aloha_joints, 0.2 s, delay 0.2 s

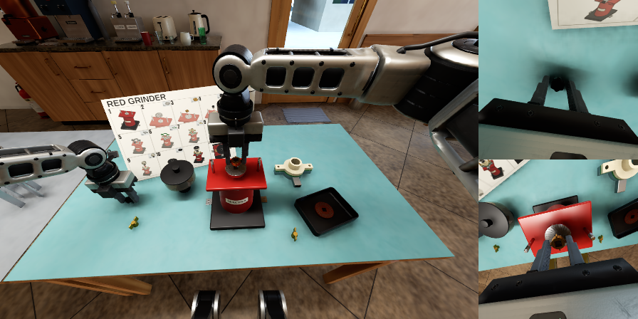R joints 98 14 -93 94 98 -89 77, 409 8 212, 0 0 -100, 5 -100 0, 30. L joints 87 68 -116 97 85 -62 34, 405 377 21, 0 0 -100, 5 -100 0, 35. Torso joints 370. Base. Head 0 46. Camera 121 0 505, 70 0 -72, 0 -100 0
[1.513, 1.181, -2.018, 1.695, 1.482, -1.080, 0.587, 0.32, 1.710, 0.238, -1.616, 1.643, 1.706, -1.545, 1.346, 0.28, 0.370, 0.000, 0.000, 0.000, -0.001, 0.798]

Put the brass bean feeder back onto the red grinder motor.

[1.507, 1.179, -2.018, 1.693, 1.479, -1.074, 0.588, 0.32, 1.678, 0.239, -1.637, 1.653, 1.671, -1.518, 1.354, 0.00, 0.370, 0.000, 0.000, 0.000, -0.001, 0.798]
